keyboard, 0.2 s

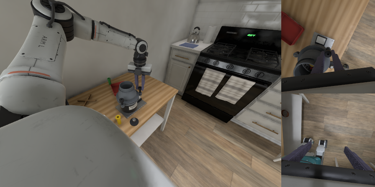R 315 209 -55, 0 100 0, 71 0 -71, 128. L -4 389 491, 0 100 1, 96 0 -26, 26. Base. Head 45 42. Camera 563, 0 67 74, 100 0 0

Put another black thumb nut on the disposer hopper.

L> z15
